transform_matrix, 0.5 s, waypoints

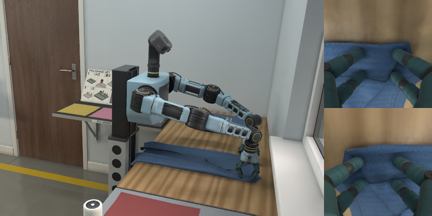R 596 -94 18, 0 0 -100, -100 0 0, 38, tips 18 -27 131, 19 27 131, -19 27 131, -19 -27 131. L 598 117 19, 0 0 -100, 100 0 0, 38, tips 18 27 131, 19 -27 131, -19 -27 131, -19 27 131. Base. Camera 543 -1550 779, -26 92 -30, 96 28 5
right matrix: -0.004 -1.000 0.001 0.596 -1.000 0.004 -0.002 -0.094 0.002 -0.001 -1.000 0.018; gripper: 0.038; thumb: 0.018 -0.027 0.131; index: 0.019 0.027 0.131; middle: -0.019 0.027 0.131; ring: -0.019 -0.027 0.131
left matrix: 0.000 1.000 -0.002 0.598 1.000 0.000 0.002 0.117 0.002 -0.002 -1.000 0.019; gripper: 0.038; thumb: 0.018 0.027 0.131; index: 0.019 -0.027 0.131; middle: -0.019 -0.027 0.131; ring: -0.019 0.027 0.131
base: 0.000 0.000 0.000

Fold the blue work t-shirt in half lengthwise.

right matrix: -0.004 -1.000 0.002 0.593 -1.000 0.004 -0.002 -0.094 0.002 -0.002 -1.000 0.017; index: 0.019 0.026 0.131; middle: -0.019 0.026 0.131; ring: -0.019 -0.025 0.131
left matrix: -0.001 1.000 -0.002 0.594 1.000 0.001 0.001 0.117 0.001 -0.002 -1.000 0.017; index: 0.019 -0.025 0.131; middle: -0.019 -0.025 0.131; ring: -0.019 0.025 0.131
